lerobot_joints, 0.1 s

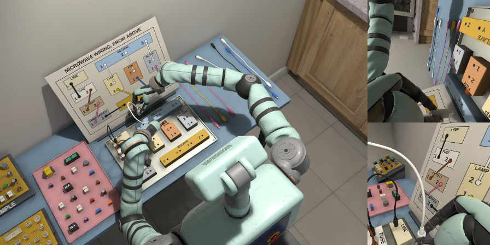R joints 83 38 -63 69 128 -56 27, 592 23 143, -37 53 -77, 82 58 0, 1, tips 13 30 104, 13 49 105, 5 38 52. L joints 43 13 -17 119 67 -103 -11, 506 27 144, 62 -5 -78, -11 98 -14, 1, tips 14 -30 104, 14 -49 105, 5 -38 53. Torso joints 234. Base. Camera -102 214 1289, 42 -23 -88, -58 -81 -6
{"right_j1.pos": 82.7, "right_j2.pos": 38.3, "right_j3.pos": -63.2, "right_j4.pos": 68.6, "right_j5.pos": 128.3, "right_j6.pos": -56.2, "right_j7.pos": 26.9, "right_grip.pos": 1, "right_thumb_x.pos": 12.9, "right_thumb_y.pos": 30.1, "right_thumb_z.pos": 104.3, "right_index_x.pos": 13.5, "right_index_y.pos": 49.4, "right_index_z.pos": 105.1, "right_middle_x.pos": 5.1, "right_middle_y.pos": 37.6, "right_middle_z.pos": 52.5, "left_j1.pos": 43.5, "left_j2.pos": 13.1, "left_j3.pos": -16.9, "left_j4.pos": 119.5, "left_j5.pos": 67.2, "left_j6.pos": -102.8, "left_j7.pos": -11.3, "left_grip.pos": 2, "left_thumb_x.pos": 13.6, "left_thumb_y.pos": -29.7, "left_thumb_z.pos": 103.7, "left_index_x.pos": 13.7, "left_index_y.pos": -49.2, "left_index_z.pos": 104.7, "left_middle_x.pos": 5.3, "left_middle_y.pos": -37.9, "left_middle_z.pos": 52.6, "t1.pos": 234.3, "forward.pos": 0.0, "left.pos": 0.0, "turn_left.pos": 0.0}

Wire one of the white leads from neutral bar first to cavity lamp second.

{"right_j1.pos": 82.5, "right_j2.pos": 38.6, "right_j3.pos": -63.0, "right_j4.pos": 68.9, "right_j5.pos": 128.4, "right_j6.pos": -56.2, "right_j7.pos": 26.8, "right_grip.pos": 0, "right_thumb_x.pos": 14.6, "right_thumb_y.pos": 41.1, "right_thumb_z.pos": 100.4, "right_index_x.pos": 15.2, "right_index_y.pos": 38.7, "right_index_z.pos": 101.2, "right_middle_x.pos": 5.0, "right_middle_y.pos": 37.6, "right_middle_z.pos": 53.3, "left_j1.pos": 43.7, "left_j2.pos": 12.9, "left_j3.pos": -17.3, "left_j4.pos": 119.3, "left_j5.pos": 66.9, "left_j6.pos": -103.0, "left_j7.pos": -11.0, "left_grip.pos": 0, "left_thumb_x.pos": 14.9, "left_thumb_y.pos": -39.6, "left_thumb_z.pos": 100.2, "left_index_x.pos": 15.0, "left_index_y.pos": -40.5, "left_index_z.pos": 101.6, "left_middle_x.pos": 5.2, "left_middle_y.pos": -38.0, "left_middle_z.pos": 52.5, "t1.pos": 234.3, "forward.pos": -0.9, "left.pos": 13.3, "turn_left.pos": 0.0}
